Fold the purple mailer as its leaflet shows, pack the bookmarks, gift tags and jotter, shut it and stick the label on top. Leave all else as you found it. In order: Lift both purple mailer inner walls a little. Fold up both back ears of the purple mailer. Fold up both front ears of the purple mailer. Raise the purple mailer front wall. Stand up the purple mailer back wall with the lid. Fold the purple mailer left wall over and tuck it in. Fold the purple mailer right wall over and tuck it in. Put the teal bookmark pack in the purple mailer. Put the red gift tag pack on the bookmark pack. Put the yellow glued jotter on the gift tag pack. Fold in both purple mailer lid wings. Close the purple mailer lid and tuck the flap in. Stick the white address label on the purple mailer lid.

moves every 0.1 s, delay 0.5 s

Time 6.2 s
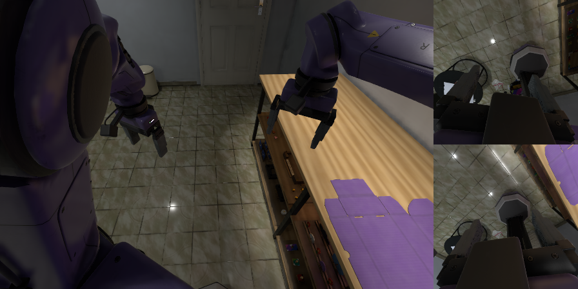C547 R548582331500600501589500455094e586531257 L453604341500600501589500455094e478512271 E528547

B567500504
B564500504
B559500503
B552500503
B543500502
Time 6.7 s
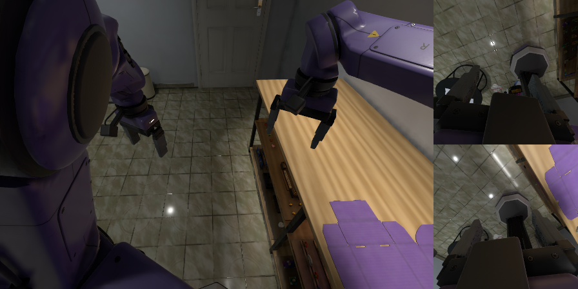C547 R548583331500600500589500455094e585531256 L453604341500600500589500455094e478511270 E528547

B533500502
B521500501
B509500500
B501500495
B499500486
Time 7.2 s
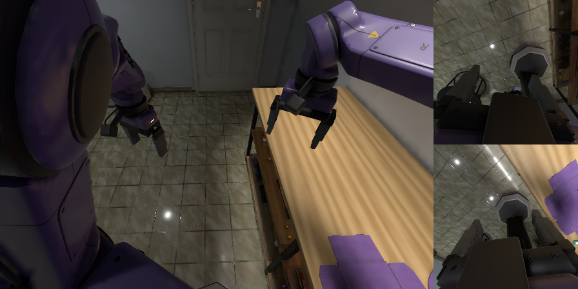C547 R548583331500600500589500455094e585531255 L453604340500600500589500455094e477511269 E528547

B500500476
L502500501 B500500466
R504501502 B500500458
L502500501 B500500450
B500500443
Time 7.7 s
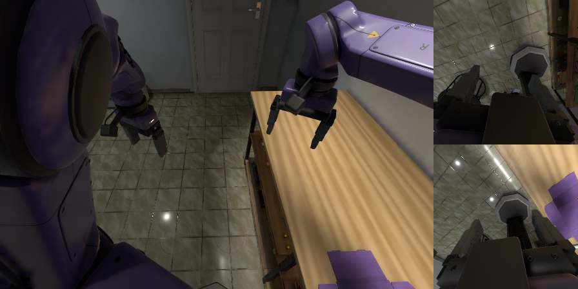C547 R548583331500600500589500455094e585531255 L453604341500600500589500455094e477511269 E528547

B500500436
L501499499 B500500430
R501501500 B500500425
B500500421
R501500499 L501500500 B500500418
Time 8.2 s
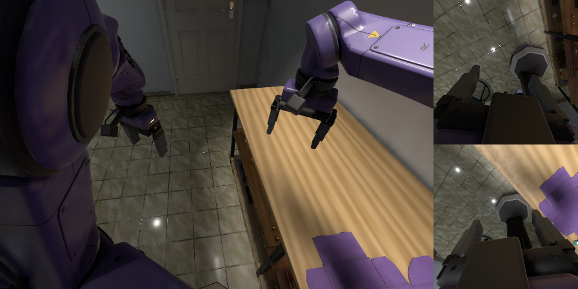C547 R548583331500600500589500455094e585531255 L453604341500600500589500455094e478511269 E528547

B500500417
B500500416
B500500417
B500500418
B500500421
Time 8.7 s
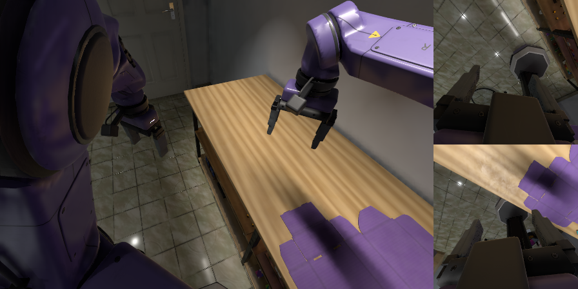C547 R548583331500600500589500455094e586531255 L453604341500600500589500455094e478511269 E528547

B499500425
B499500431
L499499499 B500500437
B501500443
L499500500 B500500450
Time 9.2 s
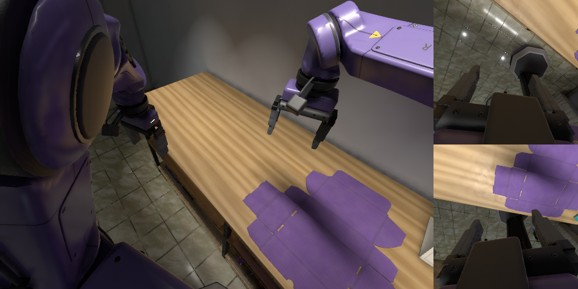C547 R548583331500600500589500455094e586531255 L453604341500600500589500455094e478511270 E528547

R499500501 B500500459
B500500468
L498500499 B500500478
B500500487
R498500500 L498500500
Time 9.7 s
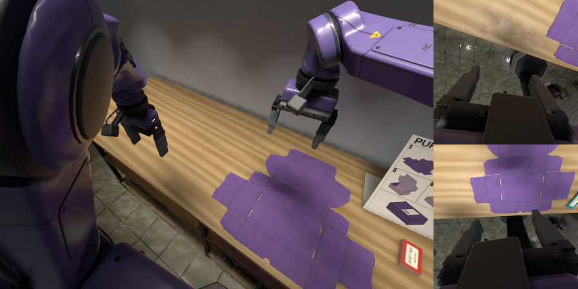C547 R548583331500600500589500455094e586531256 L453604341500600500589500455094e478512270 E528547

hold
hold
hold
hold
hold
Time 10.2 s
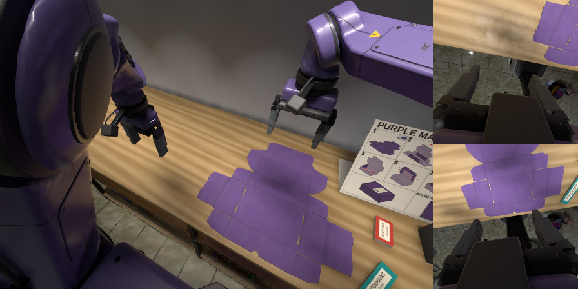C547 R548583331500600500589500455094e585531256 L453604341500600500589500455094e477511270 E528547

E499500
E486502
E458505
E427509
E407511
E408511
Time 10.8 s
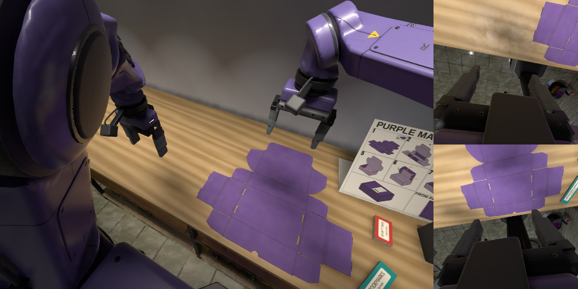C547 R548583331500600500589500455094e585531256 L453604341500600500589500455094e477511270 E528547

E431508
hold
hold
hold
hold
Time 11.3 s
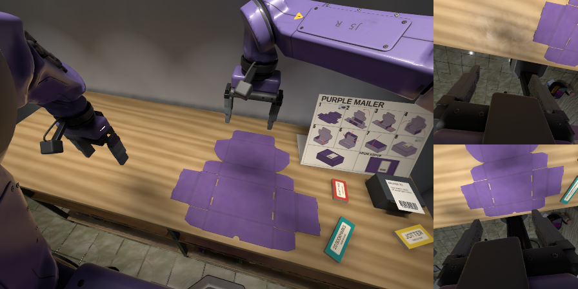C549 R517582339500600500598500483094e574530278 L423603322500600500598500483094e467511261 E511549

hold
hold
hold
L501501499
L503505498497500499500e496499502
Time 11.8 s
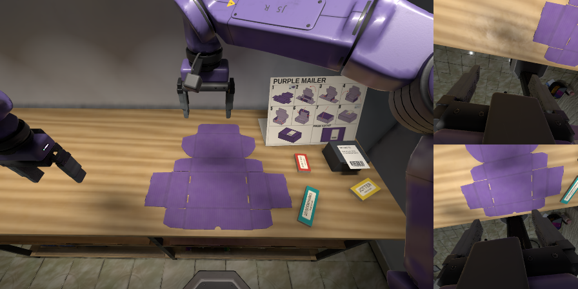C550 R496582340500600500600500501094e564529291 L407603305500600500600500501094e462510254 E500550

L506512495493501498500e489499506
L510521491487502497500e480498511
L515529487483504496500e471498515
L519535484479505496500e463499519
L522538482477507496500e455502522
L524538483477509497500e448506524
L526536485479511498500e442511525
L526534491483513500500e437516525
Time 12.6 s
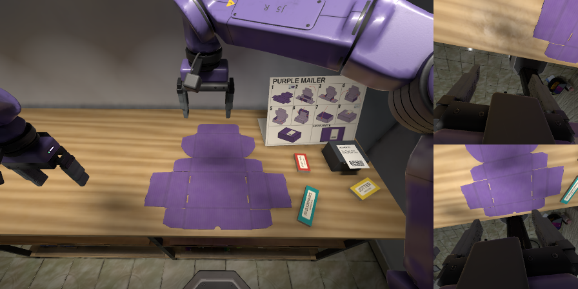C550 R496581340500600500600500501094e564530291 L409606304502600493600498500094e459510255 E500550

L526532499488513501500e434523524
L525529509495512501500e433529521
L524524519502510501500e433535516
L523519529509506501500e435539510
L520514538515501501500e438542505
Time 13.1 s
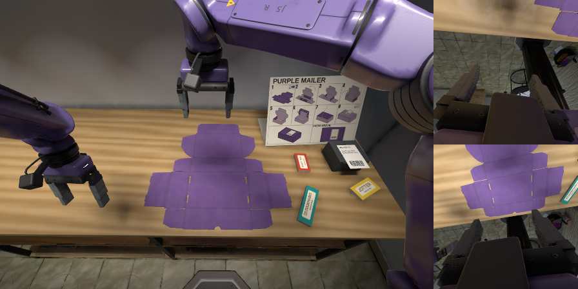C550 R496581340500600500600500501094e564529291 L419622297504592461599491491094e440511265 E500550

L516508544520496501500e443543499
L510502548523492500500e449543494
L505497549523488499500e455541490
L499493546522486499500e463537488
L494491541520485499500e470532488
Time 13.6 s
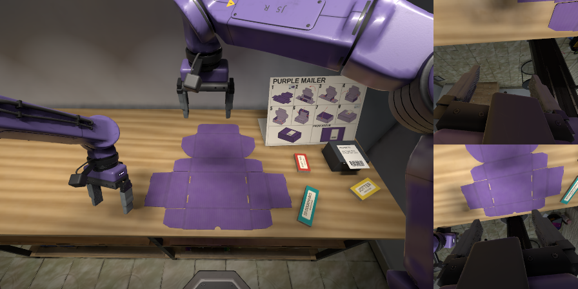C550 R496582340500600500600500501094e564529291 L429634301495588454596492475094e411524273 E500550

L491490534517486499500e476527488
L491491525513489499500e483520490
L493494516508493500500e489513493
L496497508504496500500
L499499503
